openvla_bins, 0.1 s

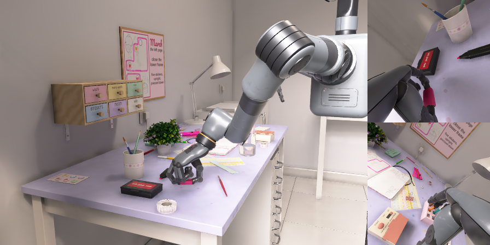R 455 -121 1606, 2 98 17, -86 -7 51, 96, tips 17 -13 122, 29 106 124, 6 107 125, -18 107 121. L 6 193 949, 3 98 18, 96 -7 25, 17, tips 17 -23 108, 26 -67 109, 6 -45 64, -14 -43 56. Base. Camera 376, -2 -98 -17

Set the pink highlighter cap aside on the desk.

128 128 128 128 128 128 255 128 128 128 128 128 128 128 128 128 128 128 128 128 133 129 128 128 128 4 128 128 128 128 128 128 128 128 128 128 128 128 128 128 128
